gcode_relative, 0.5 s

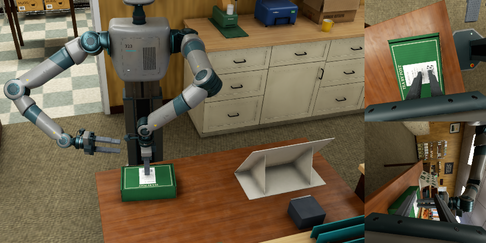R 397 -137 156, 13 99 -11, 21 8 97, 60. L 518 0 95, 1 0 -100, -100 0 -1, 21. Base. Camera 1879 -13 1339, -81 11 -58, 11 99 2

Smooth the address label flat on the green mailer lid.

T1 G91 G1 X0.4 Y0.0 Z-0.1
T2 G91 G1 X-1.3 Y-0.2 Z-5.9 A0.0 B0.2 C0.0 S26.2
